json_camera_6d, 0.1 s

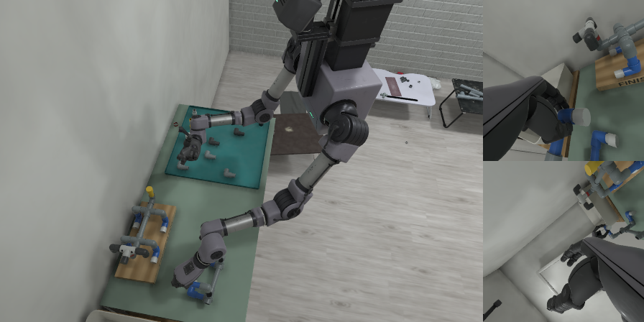R -223 -56 1282, 14 -16 -98, -33 92 -20, 73, tips 15 3 125, 24 91 125, 5 90 125, -11 40 66, -27 38 59. L -211 447 1212, -8 70 71, 90 -25 35, 26, tips 13 -27 123, 22 -66 126, 5 -71 127, -12 -43 55, -28 -41 50. Base. Camera 1428, 3 -57 -82
{"right": {"position": [-0.223, -0.056, 1.282], "rotation": [-0.933, -0.352, -0.076, -0.332, 0.922, -0.200], "gripper": 0.073, "thumb": [0.015, 0.003, 0.125], "index": [0.024, 0.091, 0.125], "middle": [0.005, 0.090, 0.125], "ring": [-0.011, 0.040, 0.066], "little": [-0.027, 0.038, 0.059]}, "left": {"position": [-0.211, 0.447, 1.212], "rotation": [-0.422, -0.673, 0.608, 0.903, -0.252, 0.348], "gripper": 0.026, "thumb": [0.013, -0.027, 0.123], "index": [0.022, -0.066, 0.126], "middle": [0.005, -0.071, 0.127], "ring": [-0.012, -0.043, 0.055], "little": [-0.028, -0.041, 0.050]}, "base": [0.000, 0.000, 0.000]}

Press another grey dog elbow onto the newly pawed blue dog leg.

{"right": {"position": [-0.223, -0.056, 1.282], "rotation": [-0.933, -0.352, -0.076, -0.332, 0.922, -0.200], "gripper": 0.072, "thumb": [0.015, 0.003, 0.125], "index": [0.025, 0.090, 0.125], "middle": [0.005, 0.090, 0.125], "ring": [-0.011, 0.040, 0.066], "little": [-0.027, 0.038, 0.060]}, "left": {"position": [-0.211, 0.448, 1.213], "rotation": [-0.422, -0.672, 0.608, 0.903, -0.252, 0.348], "gripper": 0.011, "thumb": [0.016, -0.045, 0.118], "index": [0.022, -0.059, 0.125], "middle": [0.005, -0.061, 0.124], "ring": [-0.012, -0.042, 0.056], "little": [-0.028, -0.041, 0.050]}, "base": [0.000, 0.000, 0.000]}
